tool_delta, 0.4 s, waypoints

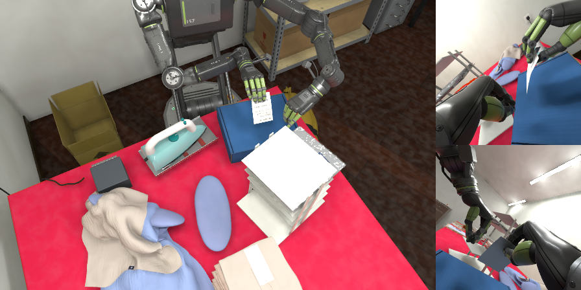R 150 1110 855, 21 49 -85, 13 -87 -48, 0, tips 16 47 122, 21 58 124, 4 58 124, -12 54 121, -28 58 109. L 248 1143 787, -26 95 -17, 79 32 53, 0, tips 15 -40 124, 21 -51 126, 4 -50 125, -12 -51 122, -28 -90 109. Base. Camera 1309, -1 86 51, 100 1 0

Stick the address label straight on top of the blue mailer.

R502463526501500500501t500507497i500494498m500497499r500500500l500500500 L518478522t500496499i500503499m500500500r500500500l500500500 B500500500
